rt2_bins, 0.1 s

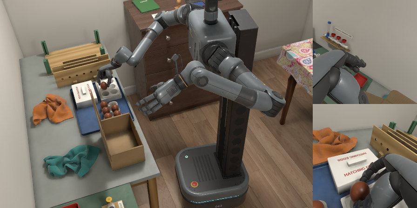R 613 -197 111, 24 38 -89, 78 -62 -5, 22, tips 16 19 124, 26 70 125, 6 45 64, -13 42 57. L 418 396 486, 68 -45 -57, -56 -83 -1, 96, tips 17 13 122, 29 -106 123, 6 -107 125, -18 -107 121. Base. Camera 496 1480 1456, -8 -73 -68, -98 16 -6

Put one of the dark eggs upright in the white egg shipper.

0 128 128 123 128 128 128 237 128 128 128 128 128 128 128 128 128 128 128 128 128 128 128 128 128 128 0 128 128 128 128 128 128 128 128 128 128 128 128 128 128 128
